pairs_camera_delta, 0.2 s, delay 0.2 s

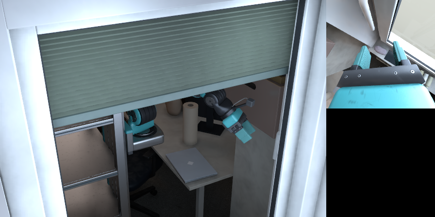R 316 97 1472, 66 75 1, -38 35 -86, 58. Camera 2189, -2 -89 -46

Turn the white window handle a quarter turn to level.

position x=+40 y=+12 z=+19 rotation rx=+0.8 ry=+7.4 rz=-6.9
